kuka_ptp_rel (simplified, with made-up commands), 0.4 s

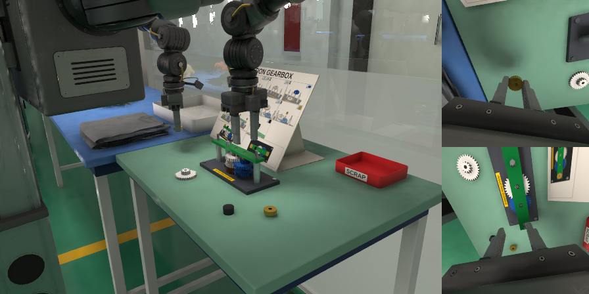R joints 99 15 -114 119 -67 -3 -73, 418 -120 939, 0 -1 -100, 100 -8 0, 44. L joints 92 34 -116 121 -67 -11 145, 422 234 893, 0 0 -100, -49 -87 0, 28. Torso joints 787. Base. Camera -143 -775 1220, 56 76 -33, 80 -60 -5

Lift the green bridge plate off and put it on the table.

R: PTP_REL {A1 -3.29, A2 -9.15, A3 0.87, A4 -13.48, A5 0.39, A6 2.33, A7 -2.68}
L: PTP_REL {A1 0.03, A2 -0.20, A3 0.02, A4 0.01, A5 -0.09, A6 0.04, A7 0.23}
L: GRIP(0.0)
